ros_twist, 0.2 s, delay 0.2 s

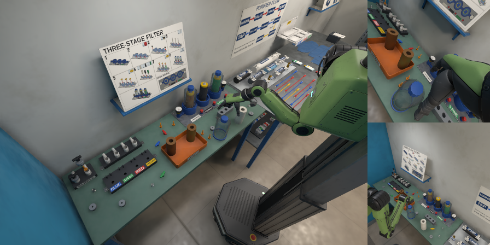R 406 -138 237, 0 0 -100, 100 6 0, 72, tips 15 -12 123, 16 106 124, 6 43 74, -10 40 66. Base. Camera 323 649 1010, 27 -58 -77, -89 -46 3

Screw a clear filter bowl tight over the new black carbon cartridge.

twist: {linear: {x: 0.022, y: 0.034, z: -0.092}, angular: {x: -0.01, y: 0.04, z: 0.13}}
gripper: {position: 0.053}
thumb: {thumb_x: 0.002, thumb_y: 0.059, thumb_z: 0.009}
index: {index_x: -0.008, index_y: -0.088, index_z: 0.006}
middle: {middle_x: 0.000, middle_y: 0.000, middle_z: 0.000}
ring: {ring_x: 0.000, ring_y: 0.000, ring_z: 0.000}
cmd_vel: {linear: {x: 0.000, y: 0.000}, angular: {z: 0.00}}
